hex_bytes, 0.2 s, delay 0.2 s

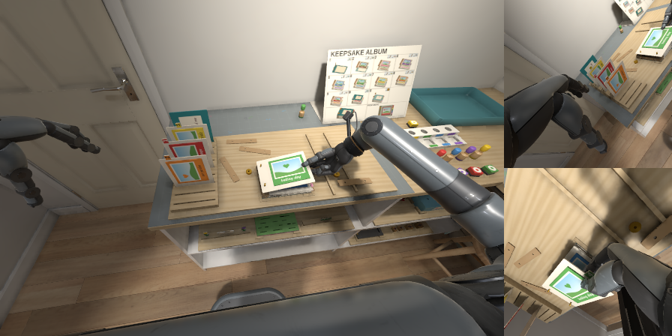R 181 489 394, -96 25 -13, 24 97 7, 0, tips 16 39 123, 24 54 125, 6 55 124, -14 42 56. L -336 266 203, -1 100 0, -21 0 -98, 96, tips 17 13 122, 29 -106 123, 6 -107 125, -18 -107 121. Base. Head -8 52. Camera 573, 0 79 62, 100 0 0

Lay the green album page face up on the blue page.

801815802800800800FFF800800800800800800800800800800800800800800800800800800000800800800800800800800800800800800800800800800800800
